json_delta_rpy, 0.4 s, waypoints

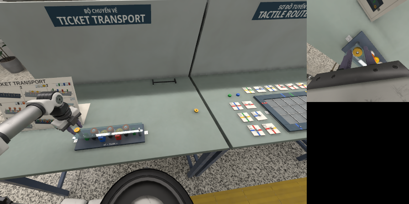R 637 354 910, 0 0 -100, 88 -48 0, 35. Base. Camera 250 -10 1473, 69 -9 -72, -12 -99 0

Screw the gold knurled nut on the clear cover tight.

{"arm": {"position": {"x": 0.0, "y": 0.0, "z": 0.1}, "rotation": {"roll": 0.0, "pitch": 0.0, "yaw": 0.1}, "grip": 0.00}, "base": {"forward": 0.2, "left": 0.0, "turn_left": 0.0}}
